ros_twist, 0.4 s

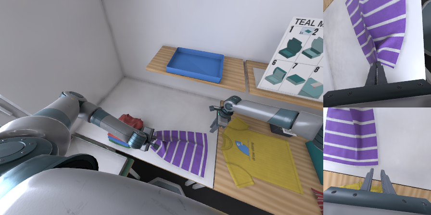R 596 -189 863, -8 7 -99, 100 -2 -8, 27. L 421 172 839, 47 -12 -88, -88 2 -47, 4. Base. Head 18 52. Camera 127 24 1598, 58 19 -79, 31 -95 0

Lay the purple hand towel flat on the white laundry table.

right_twist: {linear: {x: 0.000, y: 0.000, z: 0.000}, angular: {x: 0.00, y: 0.00, z: 0.00}}
right_gripper: {position: 0.027}
left_twist: {linear: {x: -0.014, y: 0.000, z: -0.010}, angular: {x: 0.00, y: 0.15, z: 0.00}}
left_gripper: {position: 0.002}
cmd_vel: {linear: {x: 0.000, y: 0.000}, angular: {z: 0.000}}
head: {pan: 0.00, tilt: 0.00}
